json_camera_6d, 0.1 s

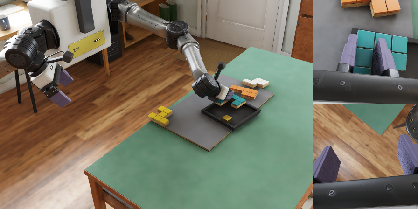R -281 -42 1092, 54 61 59, 11 64 -76, 94. L 293 -47 1504, 63 15 76, 66 40 -63, 28. Base. Camera 1692, -5 -82 -57
{"right": {"position": [-0.281, -0.042, 1.092], "rotation": [0.836, -0.474, -0.278, 0.110, 0.640, -0.761], "gripper": 0.094}, "left": {"position": [0.293, -0.047, 1.504], "rotation": [0.401, -0.903, -0.151, 0.663, 0.400, -0.632], "gripper": 0.028}, "base": [0.000, 0.000, 0.000]}

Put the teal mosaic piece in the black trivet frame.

{"right": {"position": [-0.281, -0.042, 1.092], "rotation": [0.835, -0.474, -0.278, 0.110, 0.640, -0.761], "gripper": 0.094}, "left": {"position": [0.293, -0.040, 1.509], "rotation": [0.401, -0.904, -0.150, 0.662, 0.399, -0.634], "gripper": 0.001}, "base": [0.000, 0.000, 0.000]}
